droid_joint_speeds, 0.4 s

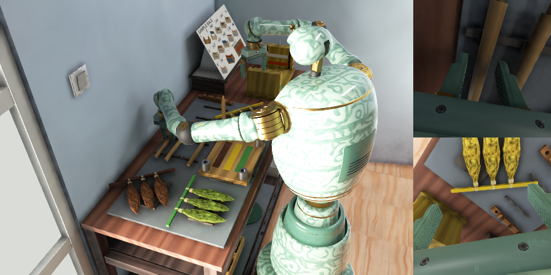R joints 117 20 -87 88 148 -123 -64, 505 -68 281, -1 0 -100, 6 100 0, 110. L joints 76 37 -60 60 102 -112 -4, 617 352 41, 0 0 -100, -85 -53 0, 36. Torso joints 256. Base. Camera -717 1042 1156, 66 -45 -60, -59 -81 -5

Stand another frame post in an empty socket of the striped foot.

[0.00, 0.00, 0.00, 0.00, 0.00, 0.00, 0.00, 0.00, -0.04, -0.02, 0.00, -0.04, -0.06, 0.07, -0.06, 0.68, 0.000, 0.000, 0.000, 0.000]
